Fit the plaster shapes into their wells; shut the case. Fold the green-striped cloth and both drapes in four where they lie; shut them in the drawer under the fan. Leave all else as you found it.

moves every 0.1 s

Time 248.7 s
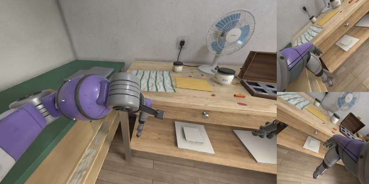C534 R590572284500600500539500592096t515488623i521606624m504606625r487607622e617560206 L508581318500600500462500408096t515512623i521394624m504394625r487393622e427555308 E523533

hold
E491499
E467497
E434494
E400491
E375489
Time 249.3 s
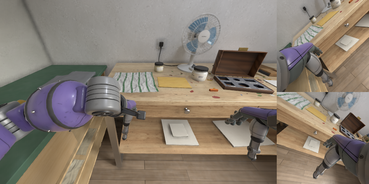C533 R575572302500600500518500598096t515488623i521606624m504606625r487607622e618560231 L488581317500600500482500402096t515512623i521394624m504394625r487393622e411555289 E510532

E363488
E367489
E385490
E417493
hold
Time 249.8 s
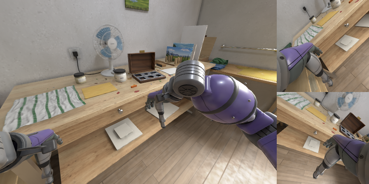C529 R514573330500600500455500589096t515488623i521606624m504606625r487607622e591562301 L436582289500600500546500411096t515512623i521394624m504394625r487393622e391556221 E473529

hold
hold
hold
hold
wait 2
E494499
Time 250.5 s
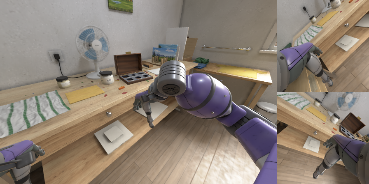C529 R506574331500600500448500586096t515488623i521606624m504606625r487607622e585562307 L431583284500600500552500415096t515512623i521394624m504394625r487393622e391557213 E469529

E474497
E442493
E408489
E382485
E372484
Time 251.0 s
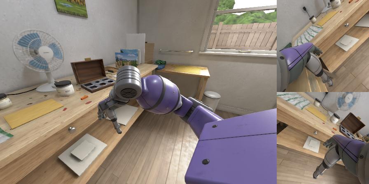C526 R466575325500600500420500559096t515488623i521606624m504606625r487607622e548563333 L414584253500600500581500441096t515512623i521394624m504394625r487393622e405558172 E446526

E380485
E405488
E440492
hold
hold
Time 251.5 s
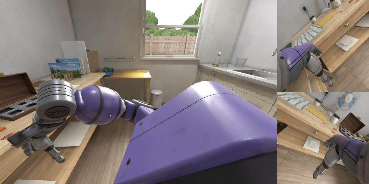C523 R430576303500600500403500523096t515488623i521606624m504606625r487607622e502564342 L410585216500600500597500477096t515512623i521394624m504394625r487393622e433559138 E423523

hold
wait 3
E501500
E510501
E527502
E550503
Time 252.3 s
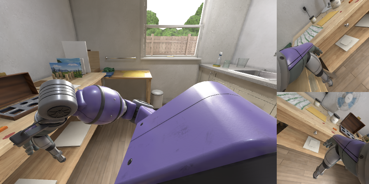C523 R432576305500600500403500526096t515488623i521606624m504606625r487607622e505564342 L410585219500600500597500474096t515512623i521394624m504394625r487393622e431559140 E425523

E574504
E598506
E622507
E641508
E657509
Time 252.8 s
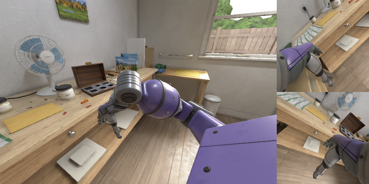C525 R481575329500600500429500571096t515488623i521606624m504606625r487607622e564563324 L419584266500600500571500429096t515512623i521394624m504394625r487393622e398558187 E455525

E669509
E679510
E685510
E686511
E681510
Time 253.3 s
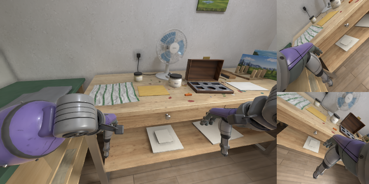C528 R573574303500600500516500599096t515488623i521606624m504606625r487607622e618562234 L486583316500600500485500401096t515512623i521394624m504394625r487393622e409557287 E509528

E672510
E660509
E644508
E627507
E604506
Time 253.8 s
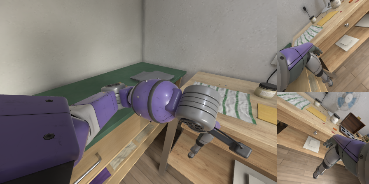C531 R607573224500600500584500554096t515488623i521606624m504606625r487607622e585561144 L558582298500600500416500446096t515512623i521394624m504394625r487393622e486556335 E557531

E580504
E554503
hold
hold
hold
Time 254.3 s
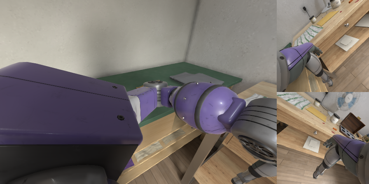C532 R602572193500600500596500527096t515488623i521606624m504606625r487607622e558560123 L577581278500600500404500473096t515512623i521394624m504394625r487393622e519555335 E574531

hold
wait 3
R500499500 L500499500
R500495500e499492498 L500495500e500502498
R500490500e498483496 L500490500e500502495
R500484500e497477496 L500485500e499497494
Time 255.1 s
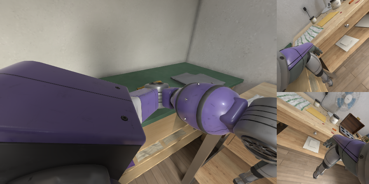C532 R602572193501600500596499526096t515488623i521606624m504606625r487607622e557559123 L578581278500600500404500473096t515512623i521394624m504394625r487393622e520558334 E574532

R499480500e497474497 L500479500e498491494
R500475500e498472498 L500475500e499487494
R500471500500500499500e500471499 L500472500500500499500e501485494
R500474500e500474499 L500474500e501485495
R500479500e499479499 L500479500e500486496
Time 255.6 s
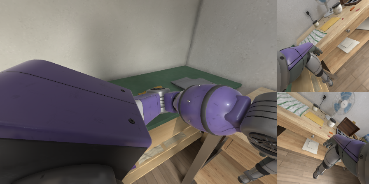C532 R604569193502600500596499526096t515488623i521606624m504606625r487607622e559555122 L580578278501600500404501473096t515512623i521394624m504394625r487393622e522562332 E574532

R500480500e499480500 L500480500e500486496
R500480500e498480500 L500480500e499485496
R500479500e498478499 L500479500e499484496
R500480500e497478499 L501479500e499483496
R500479500e497478499 L500480500e498483496
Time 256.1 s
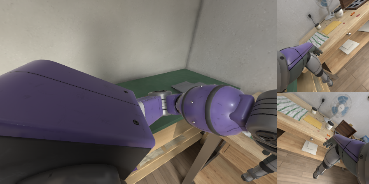C532 R607569194501600500596499526096t515488623i521606624m504606625r487607622e561554123 L582578279501600500404501473096t515512623i521394624m504394625r487393622e524564331 E574532

R500478500e497476499 L500478500e498481497
R500478500e497476499 L500478500e498481497
R500477500e497476499 L500477500e498481496
R500479500e496477499 L500480500e496482496
R500479500e495476499 L500479500e496481496
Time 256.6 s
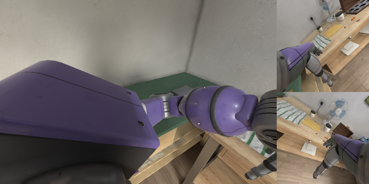C532 R610569195501600500596499526096t515488623i521606624m504606625r487607622e563554124 L586578280501600500404501473096t515512623i521394624m504394625r487393622e526566330 E574532

R500478500e495475499 L500478500e496480495
R500479500e495475499 L500479500e495481495
R500479500e494475499 L500480500e494481495
R500482500e493475499 L500483500e492483494
R500489500e491478498 L500488500e489485494
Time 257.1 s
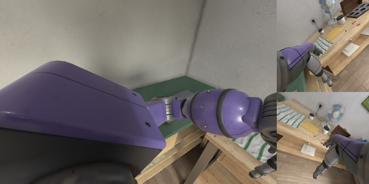C532 R615571196501600500596499526096t515488623i521606624m504606625r487607622e565553125 L591580281501600500404501473096t515512623i521394624m504394625r487393622e528569328 E574532

R500496500500500501500e494486499 L500495500500500501500e492494494
R500501500e498495500 L500501500e497502495
R500503501e500501500
hold
hold
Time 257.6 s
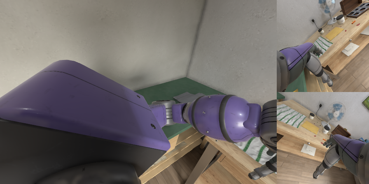C532 R617575197500600500596500526096t515488623i521606624m504606625r487607622e566554125 L593584282500600500404500473096t515512623i521394624m504394625r487393622e528572327 E574532

hold
E497500
E481501
E454502
E421503
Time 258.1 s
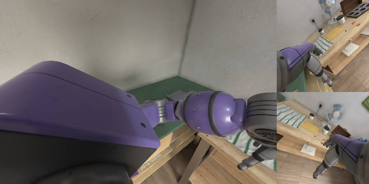C532 R620575209500600500593500536096t515488623i521606624m504606625r487607622e576554133 L587584291500600500407500463096t515512623i521394624m504394625r487393622e517572329 E569532

E389504
E365505
E350506
E345506
E351506
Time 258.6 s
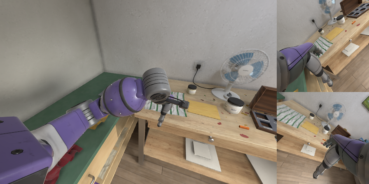C534 R601574292500600500545500589096t515488623i521606624m504606625r487607622e619553206 L522583331500600500455500411096t515512623i521394624m504394625r487393622e444572313 E527533

E368505
E395504
E429503
hold
hold
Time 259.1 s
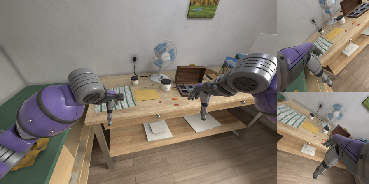C535 R561574329500600500501500600096t515488623i521606624m504606625r487607622e616553260 L473583330500600500499500400096t515512623i521394624m504394625r487393622e412571279 E501534

hold
hold
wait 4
B500498500
B501495501
B501493502
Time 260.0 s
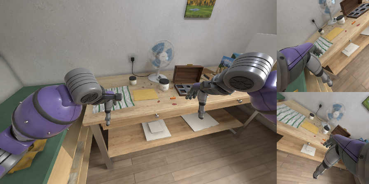C535 R560574330500600500500500600096t515488623i521606624m504606625r487607622e616553261 L472583329500600500500500400096t515512623i521394624m504394625r487393622e411571278 E500534

B502491502
B502488503
B503486503
B503483504
B503481504
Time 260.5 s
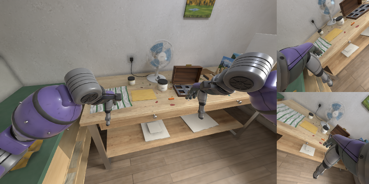C535 R560574330500600500500500600096t515488623i521606624m504606625r487607622e616553261 L472583329500600500500500400096t515512623i521394624m504394625r487393622e411571278 E500534

B503479504
B504477505
B505476506
B505473506
B505471506
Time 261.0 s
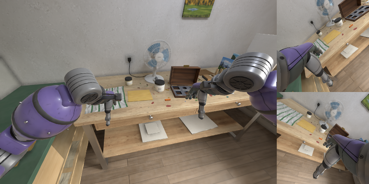C535 R560574330500600500500500600096t515488623i521606624m504606625r487607622e616553261 L472583329500600500500500400096t515512623i521394624m504394625r487393622e411571278 E500534

B505469507
B505468507
B506467507
B506466507
B507464508
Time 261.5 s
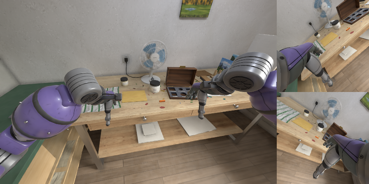C535 R560574330500600500500500600096t515488623i521606624m504606625r487607622e616553261 L472583329500600500500500400096t515512623i521394624m504394625r487393622e411571278 E500534

B507462509
B507462509
B507461509
B507461508
B507460508
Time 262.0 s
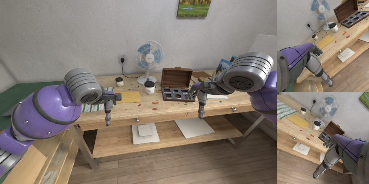C535 R560574330500600500500500600096t515488623i521606624m504606625r487607622e615553261 L472583329500600500500500400096t515512623i521394624m504394625r487393622e411571278 E500534

B507459509
B507459509
B507459509
B508458509
B508459509
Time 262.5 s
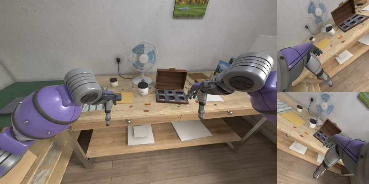C535 R560574330500600500500500600096t515488623i521606624m504606625r487607622e616553262 L472583329500600500500500400096t515512623i521394624m504394625r487393622e411571278 E500534

B507459509
B507459509
B507461509
B507461509
B507462509
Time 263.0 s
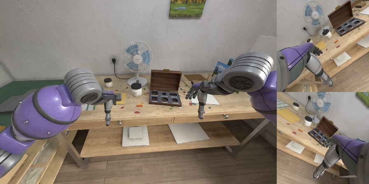C535 R560574330500600500500500600096t515488623i521606624m504606625r487607622e615553261 L472583329500600500500500400096t515512623i521394624m504394625r487393622e411571278 E500534

B507462508
B506464508
B506465508
B506466508
B506468507
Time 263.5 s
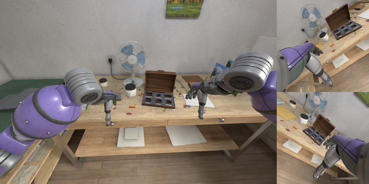C535 R560574330500600500500500600096t515488623i521606624m504606625r487607622e616553261 L472583329500600500500500400096t515512623i521394624m504394625r487393622e411571278 E500534

B506469506
B505471506
B505473506
B504475506
B504476505
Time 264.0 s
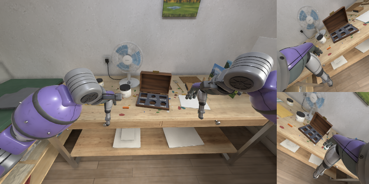C535 R560574330500600500500500600096t515488623i521606624m504606625r487607622e615553261 L472583329500600500500500400096t515512623i521394624m504394625r487393622e411571278 E500534

B504478505
B503481504
B503484504
B503486503
B502487503
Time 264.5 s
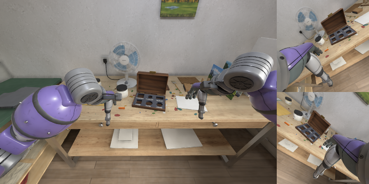C535 R560574330500600500500500600096t515488623i521606624m504606625r487607622e616553262 L472583329500600500500500400096t515512623i521394624m504394625r487393622e411571278 E500534

B501489502
B501492502
B501495501
hold
hold
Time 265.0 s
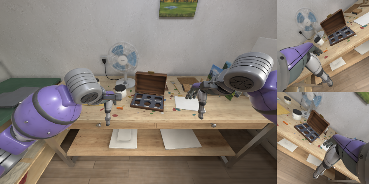C535 R560574330500600500500500600096t515488623i521606624m504606625r487607622e616553261 L472583329500600500500500400096t515512623i521394624m504394625r487393622e411571278 E500534

hold
hold
hold
hold
E507499
E526497
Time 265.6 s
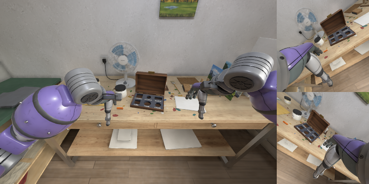C535 R561574330500600500501500600096t515488623i521606624m504606625r487607622e616553261 L472583329500600500500500400096t515512623i521394624m504394625r487393622e411571279 E500534

E555494
E587490
E617487
E639485
E655483
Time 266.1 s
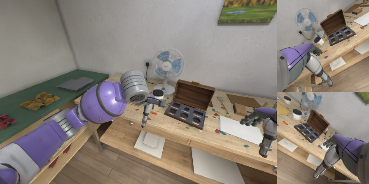C532 R600575293500600500544500590096t515488623i521606624m504606625r487607622e619554207 L520584331500600500456500410096t515512623i521394624m504394625r487393622e443572313 E526532

E659483
E653483
E636485
E611488
E579492
